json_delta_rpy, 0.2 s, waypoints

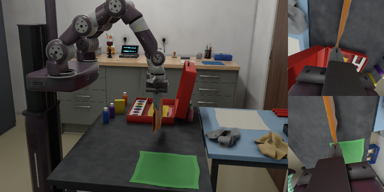R 492 -179 193, 0 0 -100, 100 -1 0, 3. L 495 16 192, 20 -8 -98, -98 0 -20, 4. Base. Camera 569 -1372 586, -11 95 -28, 99 12 1

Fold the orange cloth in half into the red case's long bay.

{"right": {"position": {"x": -1.1, "y": 1.2, "z": 1.1}, "rotation": {"roll": 0.0, "pitch": 0.3, "yaw": 0.0}, "grip": 0.00}, "left": {"position": {"x": -1.3, "y": 0.5, "z": 1.9}, "rotation": {"roll": 0.1, "pitch": 0.2, "yaw": 0.0}, "grip": 0.07}, "base": {"forward": -0.1, "left": 0.1, "turn_left": 0.0}}
